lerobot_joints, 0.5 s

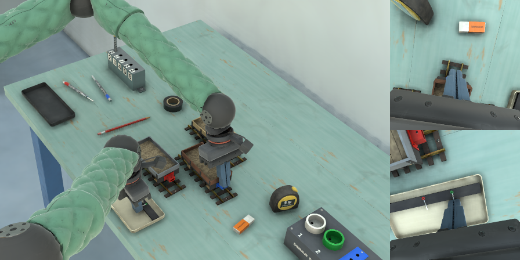R joints 110 9 -114 104 -83 59 51, 680 189 18, 13 11 -99, 65 -76 0, 1. L joints 112 44 -121 91 108 -59 -11, 899 274 54, 17 -20 -96, -77 -64 0, 1. Torso joints 523. Camera 863 -788 1144, -4 75 -66, 99 9 5
{"right_j1.pos": 110.3, "right_j2.pos": 9.1, "right_j3.pos": -114.3, "right_j4.pos": 103.7, "right_j5.pos": -83.1, "right_j6.pos": 59.2, "right_j7.pos": 50.8, "right_grip.pos": 1, "left_j1.pos": 111.9, "left_j2.pos": 44.1, "left_j3.pos": -121.4, "left_j4.pos": 90.5, "left_j5.pos": 108.4, "left_j6.pos": -59.2, "left_j7.pos": -11.2, "left_grip.pos": 1, "t1.pos": 523.1}

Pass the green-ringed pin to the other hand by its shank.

{"right_j1.pos": 110.5, "right_j2.pos": 9.2, "right_j3.pos": -114.0, "right_j4.pos": 103.7, "right_j5.pos": -82.7, "right_j6.pos": 59.5, "right_j7.pos": 50.6, "right_grip.pos": 0, "left_j1.pos": 112.2, "left_j2.pos": 44.2, "left_j3.pos": -121.2, "left_j4.pos": 90.6, "left_j5.pos": 108.5, "left_j6.pos": -59.7, "left_j7.pos": -11.2, "left_grip.pos": 13, "t1.pos": 523.3}
